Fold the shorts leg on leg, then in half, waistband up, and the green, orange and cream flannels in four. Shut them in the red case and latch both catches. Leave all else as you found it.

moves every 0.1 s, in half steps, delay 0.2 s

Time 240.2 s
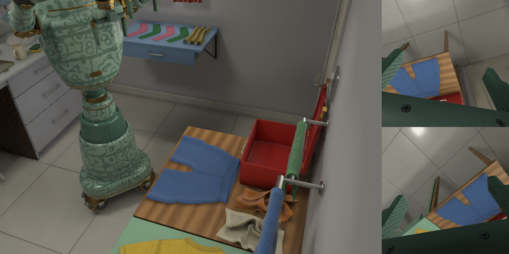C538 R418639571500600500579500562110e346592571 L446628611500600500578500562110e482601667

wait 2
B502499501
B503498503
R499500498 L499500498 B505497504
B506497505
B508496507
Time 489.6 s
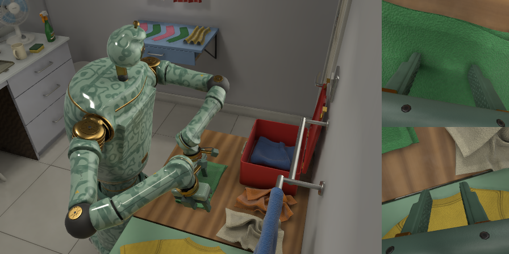C538 R501725429528595516589480460039e420690394 L502756487522597491462500407066e521686556

hold
hold
L499504503500500500496
hold
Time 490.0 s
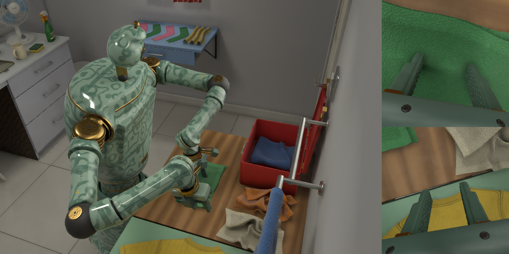C538 R501725429528595516589480460039e420690394 L502756487522597491462500407058e521686556

L500502500500500500497
L500502500500500500493
hold
L499504503500500500494
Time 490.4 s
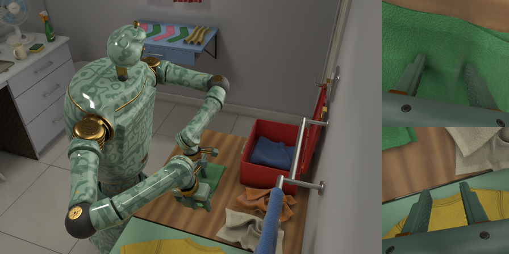C538 R501725429528595516589480460039e420690394 L502756487523597491462500407052e521686556

hold
hold
L501502502500500500494
hold
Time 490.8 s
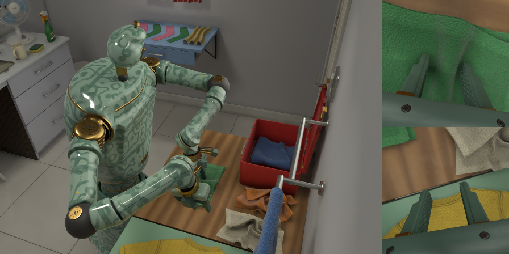C538 R501725429528595516589480460039e420690394 L502756487523597490462500407042e521686556

L501504502501500502493
hold
hold
L498504501500500500494
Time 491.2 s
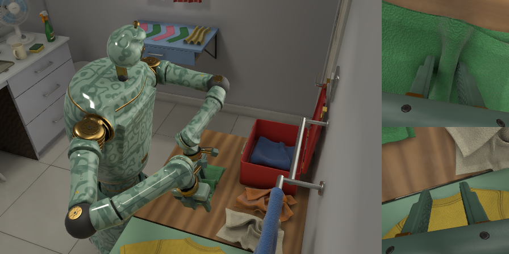C538 R501725429528595516589480460039e420690394 L502756487522597490462499407030e521687556

hold
hold
L499502503502500499493
hold
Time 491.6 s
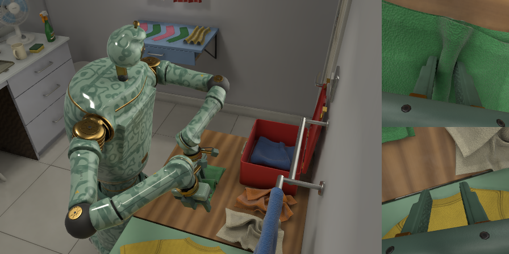C538 R501725429528595516589480460039e420690394 L502756487522597490462499407025e521687556

L500504500500500500500
L500504500500500500493
hold
L499504503500500500493
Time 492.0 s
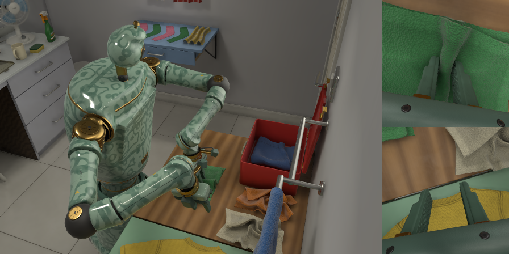C538 R501725429528595516589480460039e420690394 L502756487523597491462500408019e521686556

hold
L500506500500500500495
L500504500501500502495
L498504501501500502495
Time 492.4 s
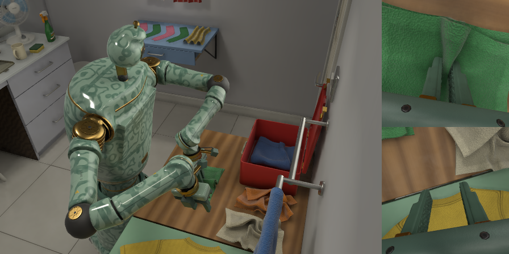C538 R501725429528595516589480460039e420690394 L502755487523597491462500408011e521686556

hold
hold
L500498500
L500488500
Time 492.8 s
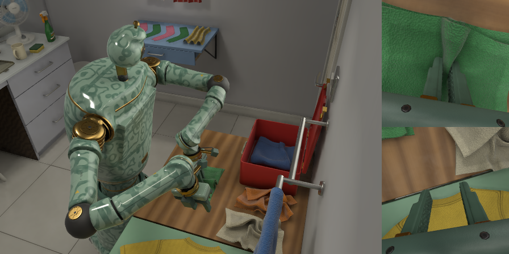C538 R501725429528595516589480460039e420690394 L502755487523597491462500407010e521686556

L500472500
L500456500
L500446500
L500442500
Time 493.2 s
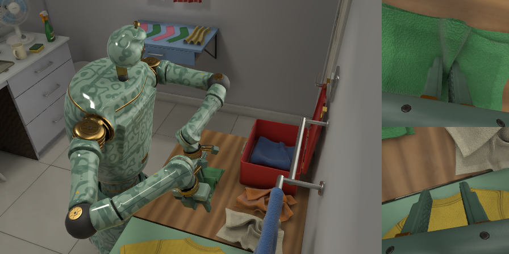C538 R501725429528595516589480460039e420690394 L502751487522597491462500408009e521684556

L500444500
L501442502
L508438510
L514434518
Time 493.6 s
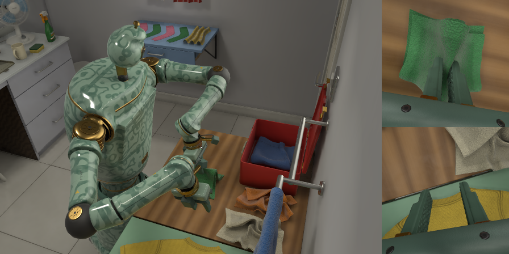C538 R501725429528595516589480460039e420690394 L502739487522597491462500408009e522676557

L523432526
L526434534
L523446530
L516464522
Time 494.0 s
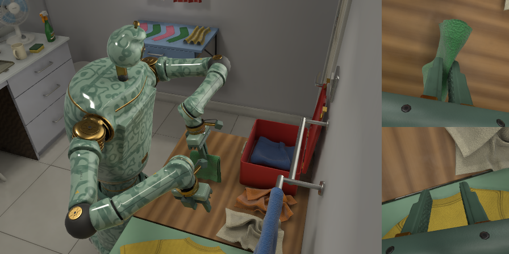C538 R501725429528595516589480460039e420690394 L506724492522597491462500408009e522667562

L508482512
hold
hold
hold
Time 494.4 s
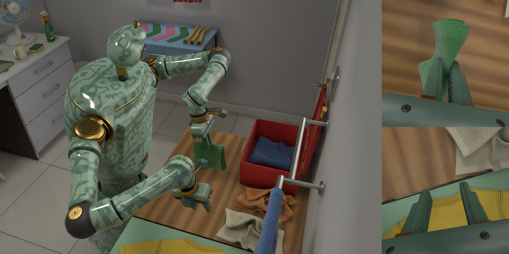C538 R501725429528595516589480460039e420690394 L509717496522597491462500408009e523662569

hold
hold
hold
hold
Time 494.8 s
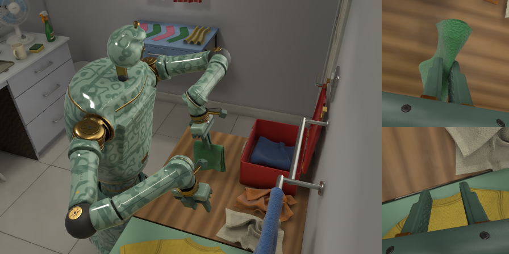C538 R501725429528595516589480460039e420690394 L509717496522597491462500408009e523662569

hold
hold
hold
hold
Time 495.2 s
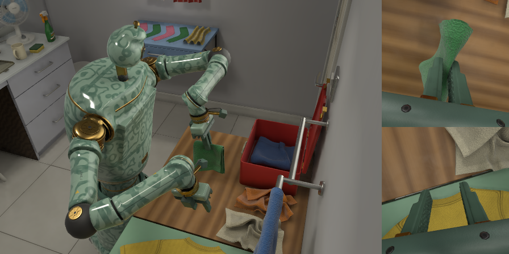C538 R501725429528595516589480460039e420690394 L509717496522597491462500408009e523662569

hold
hold
hold
hold
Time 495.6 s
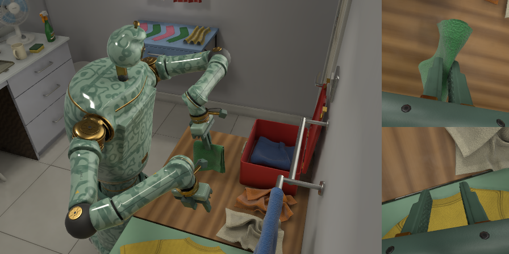C538 R501725429528595516589480460039e420690394 L509717496522597491462500408009e523662569

hold
hold
hold
hold
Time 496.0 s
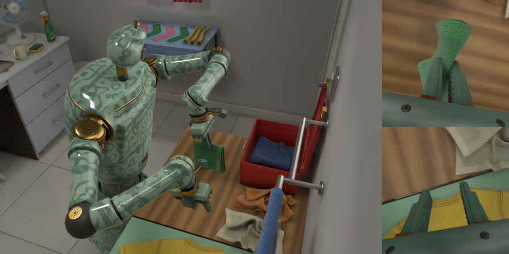C538 R501725429528595516589480460039e420690394 L509717496522597491462500408009e523662569

hold
hold
hold
hold
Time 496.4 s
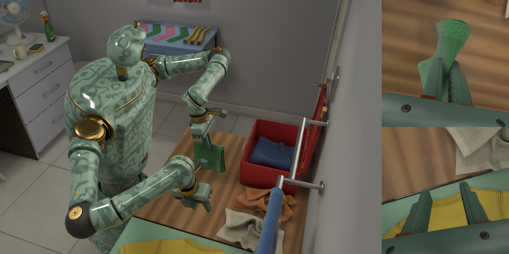C538 R501725429528595516589480460039e420690394 L509717496522597491462500408009e523662569

hold
hold
hold
hold
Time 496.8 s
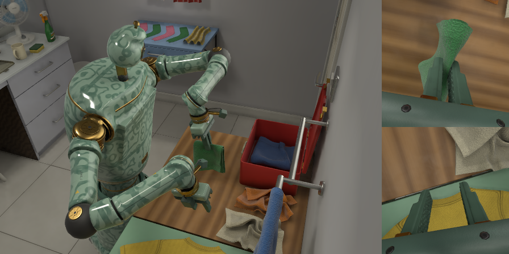C538 R501725429528595516589480460039e420690394 L509717496522597491462500408009e523662569

hold
hold
hold
hold
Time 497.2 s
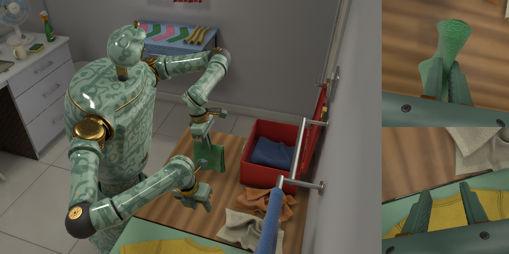C538 R501725429528595516589480460039e420690394 L509717496522597491462500408009e523662569

hold
hold
hold
hold
